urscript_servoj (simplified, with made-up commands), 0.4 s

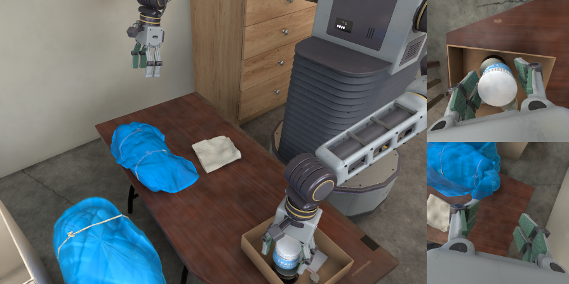R joints 110 46 -115 73 -80 70 24, 737 -362 255, 26 0 -97, 0 -100 0, 80. L joints 87 24 -114 39 -74 67 -149, 782 329 69, 10 2 -99, 31 -95 1, 74. Torso joints 45. Camera 1156 531 724, -48 -61 -63, -78 62 0
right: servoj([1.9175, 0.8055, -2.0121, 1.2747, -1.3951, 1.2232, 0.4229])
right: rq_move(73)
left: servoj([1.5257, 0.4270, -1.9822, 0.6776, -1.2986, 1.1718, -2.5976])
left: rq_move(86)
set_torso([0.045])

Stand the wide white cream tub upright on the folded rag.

left: servoj([1.5259, 0.4302, -1.9800, 0.6813, -1.2968, 1.1706, -2.5979])
left: rq_move(109)
